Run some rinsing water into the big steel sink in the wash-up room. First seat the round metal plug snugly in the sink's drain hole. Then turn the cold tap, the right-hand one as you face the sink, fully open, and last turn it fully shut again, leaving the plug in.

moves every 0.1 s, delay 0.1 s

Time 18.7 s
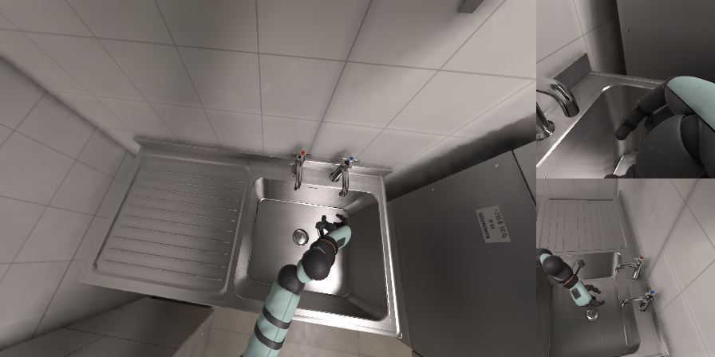C567 R559666281498574567600502500021t515521624i523571625m505544574r489540566l473537560e488648179

R515454518508498499500
R517459525507499499500
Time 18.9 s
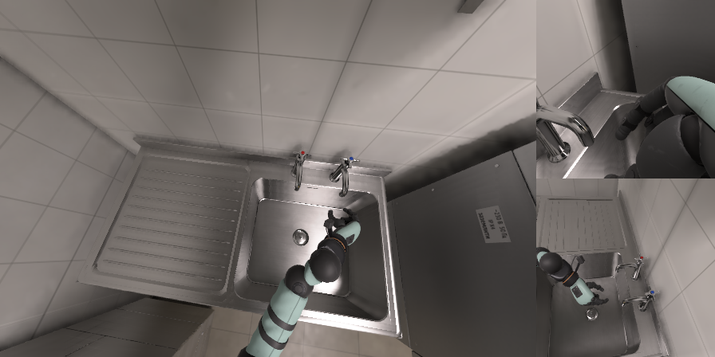C567 R562655284498570571600502502021t515521624i523571625m505544574r489540566l473537560e489648183

R519469534506502499500
R519480539505505499500
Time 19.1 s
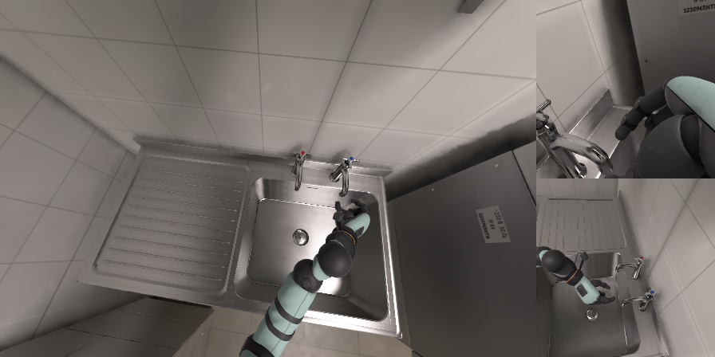C567 R566646291498566575600501502021t515521624i523571625m505544574r489540566l473537560e493649189

R517489538504506499500
R514497533502506499500
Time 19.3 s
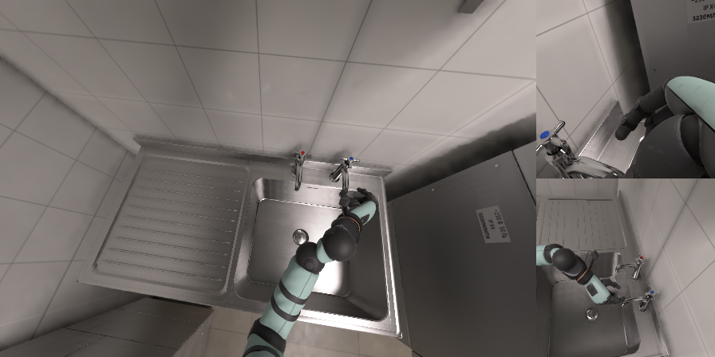C567 R571642300502563577600500498021t515521624i523571625m505544574r489540566l473537560e498648199

R510501524501505500500
R507501517501503500500
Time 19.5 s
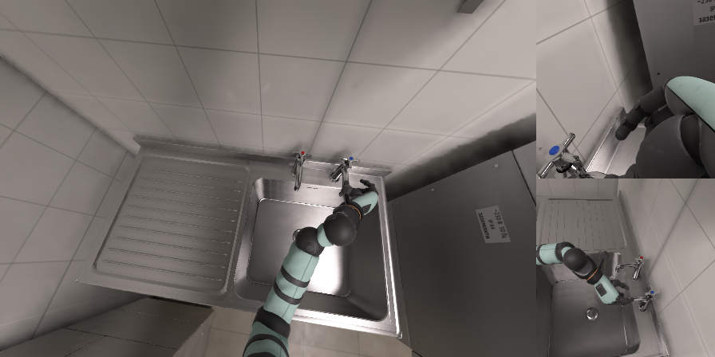C567 R573642307505562578600500494021t515521624i523571625m505544574r489540566l473537560e501646206

R504501508
hold
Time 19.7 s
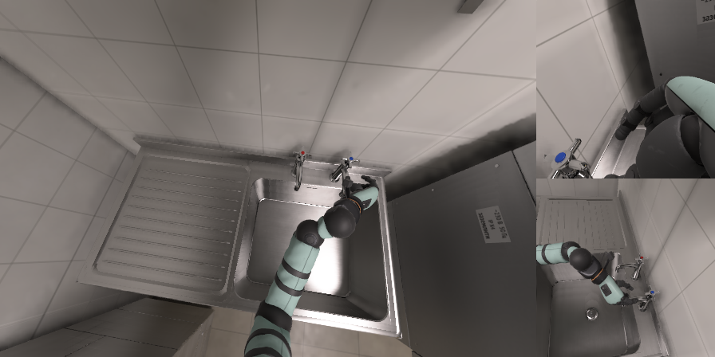C567 R575642309506562578600500492021t515521624i523571625m505544574r489540566l473537560e502645210

hold
hold
R501501508t500502500i500499500
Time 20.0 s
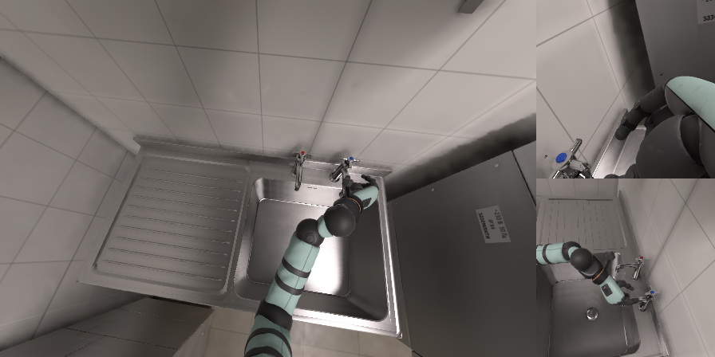C567 R575642310507562578600500492021t515521624i523571625m505544574r489540566l473537560e503645211

R501503516t500505500i500496500
R502506523t500505500i500495500
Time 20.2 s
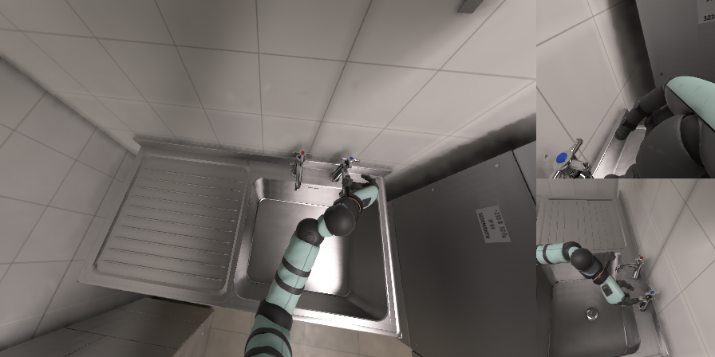C567 R575643311506562578600500492021t515522624i523571625m505544574r489540566l473537560e503645212

R502509524t500505500i500495500
R502510521t500504500i500495500
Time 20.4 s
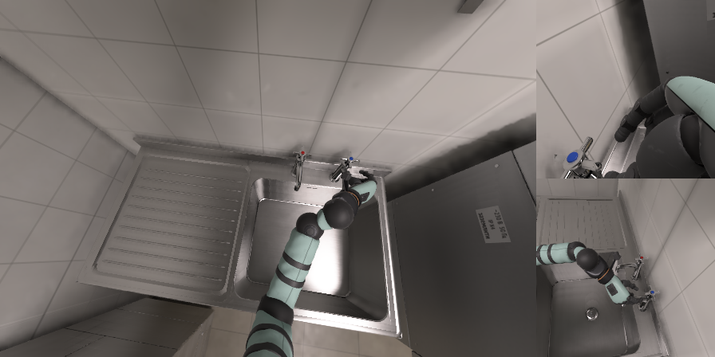C567 R576644316506562578600500492016t515525624i522568626m505544574r489540566l473537560e504644215

R501511515t500504500i500495500
R500509508t500504499i500496499
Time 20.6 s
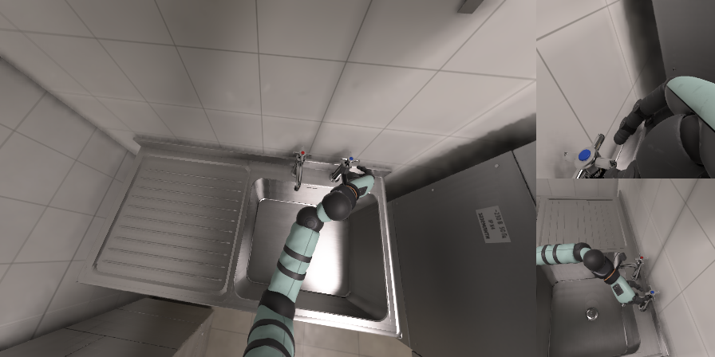C567 R576646321506562578600500492012t515528624i522566626m505544574r489540566l473537560e505643218

R500505505t501513496i499488496m500500498r500500498l500500498
R504500502t500501500i500499500m500500501r500500501l500500499
